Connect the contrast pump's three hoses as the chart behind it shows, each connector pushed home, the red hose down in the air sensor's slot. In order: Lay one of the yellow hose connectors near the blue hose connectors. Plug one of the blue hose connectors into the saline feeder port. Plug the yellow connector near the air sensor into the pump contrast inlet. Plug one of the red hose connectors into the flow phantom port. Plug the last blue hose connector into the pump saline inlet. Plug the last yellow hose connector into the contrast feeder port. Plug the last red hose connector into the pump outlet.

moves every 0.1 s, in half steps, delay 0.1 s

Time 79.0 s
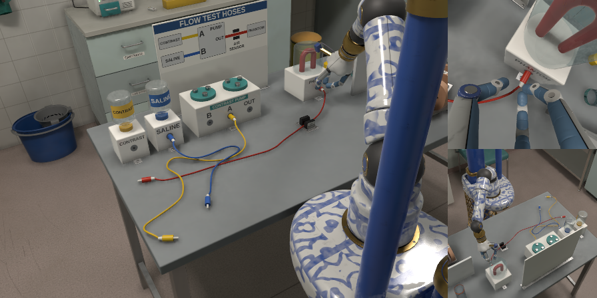C535 R576660572472586543584500555018t500466646i508504647m493504647e580569472

R434496428500450500500
R430498426500448500500
R428498426498448500500
R428500428498448500500
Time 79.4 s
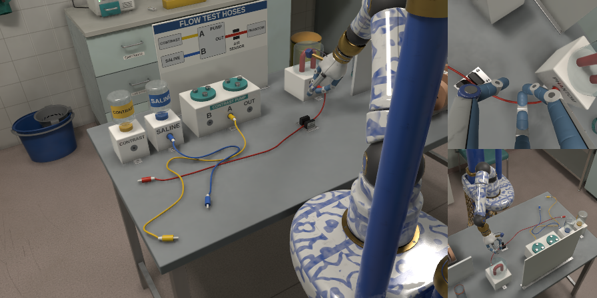C535 R562659556459586532560499580018t500466646i508504647m493504647e581564466

R428500426498448502500
R428500426498448502500
R428500426498448500500
R426500426498448500500
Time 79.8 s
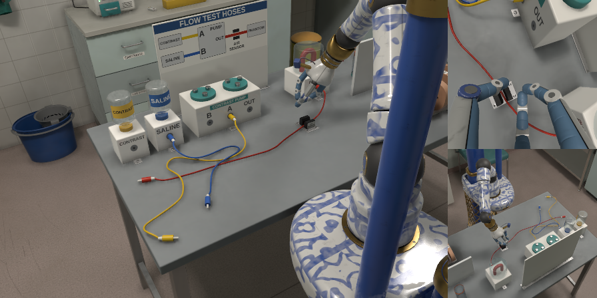C535 R547659541451586514527499596018t500466646i508504647m493504647e579561463

R428500426498448500500
R426500424498448500500
R426498426498448500500
R426498424498448500500
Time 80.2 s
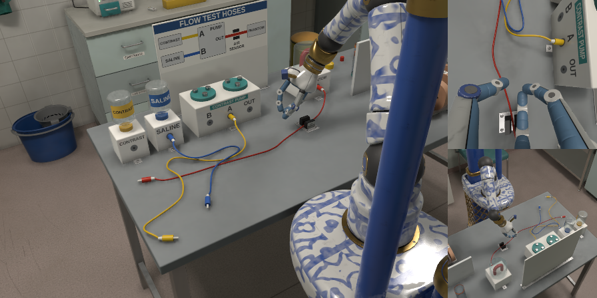C535 R531659525450586495490500599018t500466646i508504647m493504647e575559461

R428500426500448500500
R428500424500450500500
R428500424498450500500
R426500424498448500500
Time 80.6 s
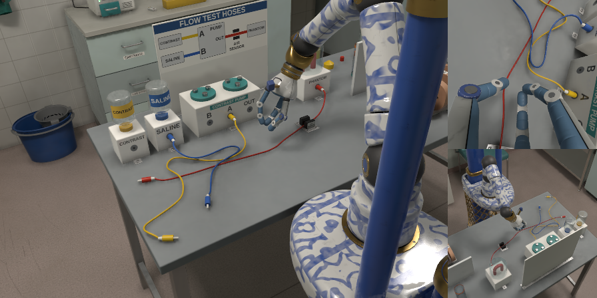C535 R518659511454587480459500591018t500466646i508504647m493504647e570559461

R426500424498448502500
R424498422500450502500
R426498422500450500500
R426498422500450500500
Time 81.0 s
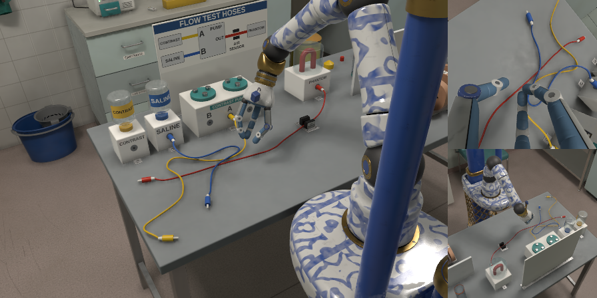C535 R500659492466586463425500567018t500466646i508504647m493504647e560560461

R426500422500450500500
R426502422500450500500
R428510422500450500500
R432520424500452500500
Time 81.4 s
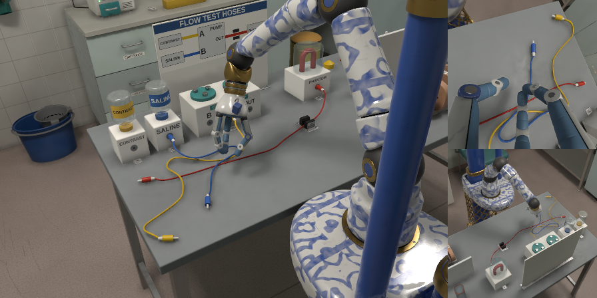C535 R485659475483587453406500535018t500466646i508504647m493504647e549563461

R440524434500460500500
R451522447500468500500
R465516463500476502500
R479510475500484502500
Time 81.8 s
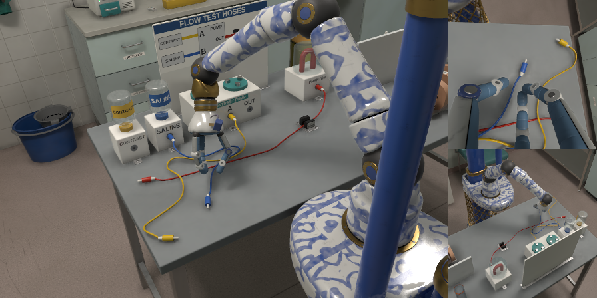C535 R474664462497587450400501507018t500466646i508504647m493504647e538569462

R490504488
hold
hold
hold
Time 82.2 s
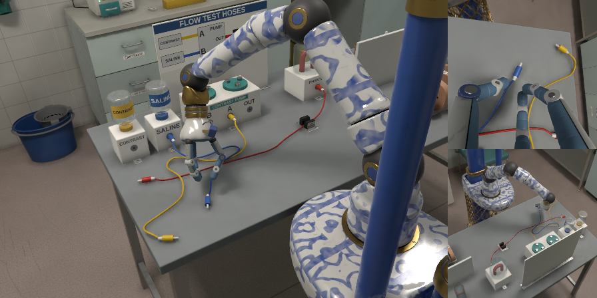C535 R472665460499587450400500503018t500466646i508504647m493504647e537570462

hold
R502506490500498500500
R503514480
R503526468500496500500
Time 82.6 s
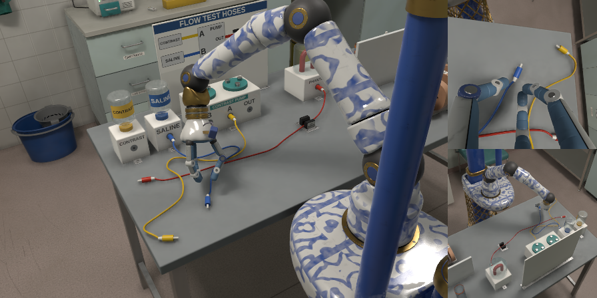C535 R472667458499587450400500502018t500466646i508504647m493504647e536570462

R503534464498494500500
R503538474
R500536490
R500530498
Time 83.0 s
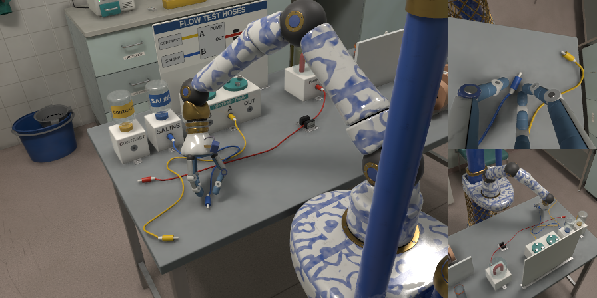C535 R472674453501586449400500499018t500466646i508504647m493504647e534572463

R500520500
hold
hold
hold
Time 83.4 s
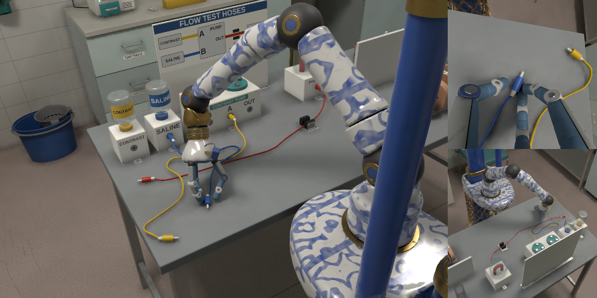C535 R472677453500586449400500499018t500466646i508504647m493504647e533574464

hold
R500504500
R500506500
R500504500
Rm499500501
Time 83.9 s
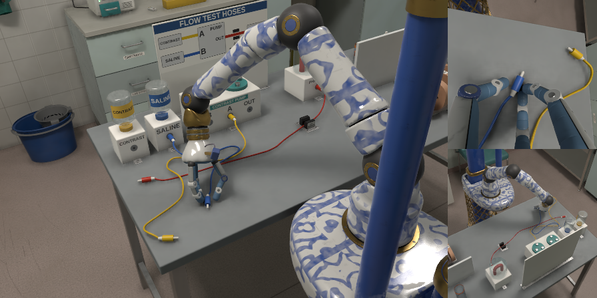C535 R472677453500586449400500499017t500466646i508504647m494504646e533574464

Rm497500501
Rm496501502
Rt500502500i496498499m501499500
R500504498t500504501i495498500m502498501
Rt500504500
R502506498t500505500
Rt500506500
